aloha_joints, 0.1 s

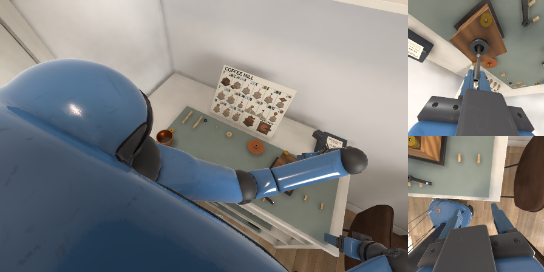R joints 20 -5 124 11 -108 -40, 415 -292 173, 23 11 -97, 43 -90 0, 69. L joints -37 35 74 -28 -105 -104, 587 -44 231, 31 34 -89, -74 68 0, 14. Torso joints 730. Base. Camera 82 47 882, 40 37 -84, 67 -74 0
[-0.652, 0.615, 1.298, -0.490, -1.832, -1.811, 0.15, 0.345, -0.092, 2.162, 0.197, -1.878, -0.706, 0.74, 0.730, 0.000, 0.000, 0.000]

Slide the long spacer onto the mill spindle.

[-0.651, 0.602, 1.269, -0.484, -1.793, -1.791, 0.11, 0.345, -0.092, 2.162, 0.197, -1.878, -0.706, 0.74, 0.730, 0.000, 0.000, 0.000]
